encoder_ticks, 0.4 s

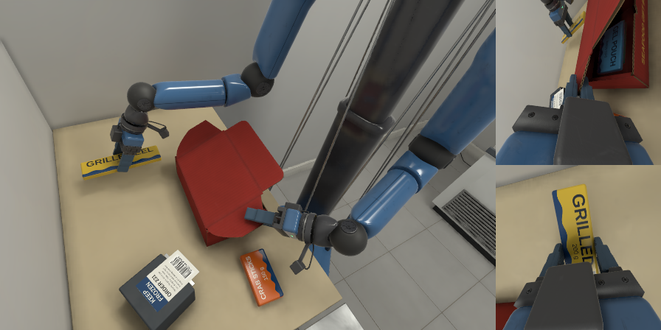R joints 22 7 86 3 -67 -7, 547 -393 934, 42 -11 -90, -26 -96 0, 60. L joints -2 -18 100 73 -63 -156, 400 16 997, 39 -86 -33, -49 11 -86, 9. Torso joints 845. Base. Camera 689 215 1559, -52 -43 -74, -73 67 12
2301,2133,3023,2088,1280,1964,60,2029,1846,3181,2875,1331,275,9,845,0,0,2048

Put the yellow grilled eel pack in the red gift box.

2389,2039,3284,2151,1099,1827,54,2029,1845,3174,2882,1334,269,8,845,0,0,2048
